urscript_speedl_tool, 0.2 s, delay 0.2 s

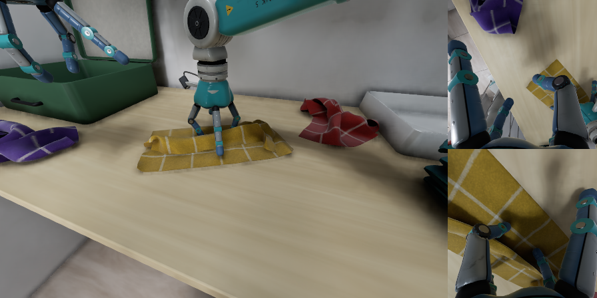R -22 201 348, 0 100 1, 99 0 15, 55, tips 0 -34 123, 97 0 108, 0 35 123, -93 0 112. L -249 44 267, 0 100 0, -15 0 99, 49, tips 0 31 123, 96 0 109, 0 -31 123, -95 0 109. Base. Head 2 36. Camera 1014, 0 59 81, 100 0 0

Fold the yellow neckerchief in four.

speedl(in_tool([0.000, 0.000, 0.000, 0.00, 0.00, 0.00]), a=5) # right
rq_move(171) # right
set_thumb([0.000, 0.017, 0.000]) # right
set_index([0.000, 0.000, 0.000]) # right
set_middle([0.000, -0.008, 0.000]) # right
set_ring([0.000, 0.000, 0.000]) # right
speedl(in_tool([0.000, 0.000, 0.000, 0.00, 0.00, 0.00]), a=5) # left
rq_move(157) # left
set_thumb([0.000, 0.000, 0.000]) # left
set_index([0.000, 0.000, 0.000]) # left
set_middle([0.000, 0.000, 0.000]) # left
set_ring([0.000, 0.000, 0.000]) # left
set_base([0.000, 0.000, 0.00])
set_head([0.00, 0.00])
